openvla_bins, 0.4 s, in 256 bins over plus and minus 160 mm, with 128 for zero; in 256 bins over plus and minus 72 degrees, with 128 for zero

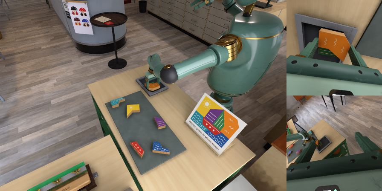R 355 -627 1170, -86 40 31, 0 -61 79, 110. L 71 -78 1218, 0 70 71, -86 36 -35, 81. Base. Camera 849, -1 -72 -70

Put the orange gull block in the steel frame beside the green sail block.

128 128 128 128 128 128 255 128 132 134 128 128 128 171 128 128 128
